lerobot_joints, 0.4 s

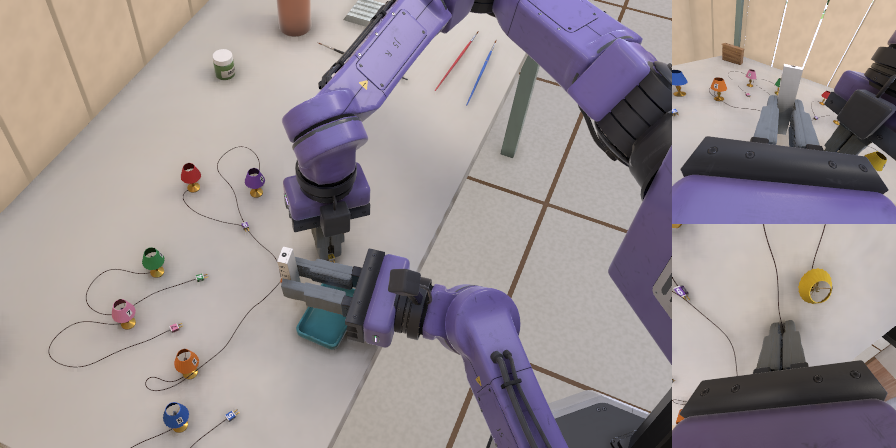R joints -53 102 -127 120 63 104 100, 423 -336 12, 0 0 -100, -100 5 0, 7. L joints 51 -5 99 93 -46 64 64, 485 -261 71, 80 -59 -3, -59 -80 11, 19. Torso joints 591. Camera 590 196 774, -20 -58 -79, -94 33 -1
{"right_j1.pos": -53.2, "right_j2.pos": 101.7, "right_j3.pos": -127.0, "right_j4.pos": 120.2, "right_j5.pos": 63.2, "right_j6.pos": 103.7, "right_j7.pos": 99.7, "right_grip.pos": 7, "left_j1.pos": 51.2, "left_j2.pos": -4.5, "left_j3.pos": 98.6, "left_j4.pos": 92.6, "left_j5.pos": -46.2, "left_j6.pos": 64.3, "left_j7.pos": 64.0, "left_grip.pos": 20, "t1.pos": 591.4}

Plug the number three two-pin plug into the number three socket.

{"right_j1.pos": -50.9, "right_j2.pos": 103.5, "right_j3.pos": -125.9, "right_j4.pos": 117.5, "right_j5.pos": 64.9, "right_j6.pos": 107.5, "right_j7.pos": 93.1, "right_grip.pos": 0, "left_j1.pos": 51.2, "left_j2.pos": -4.5, "left_j3.pos": 98.6, "left_j4.pos": 92.7, "left_j5.pos": -46.2, "left_j6.pos": 64.3, "left_j7.pos": 64.0, "left_grip.pos": 0, "t1.pos": 591.4}
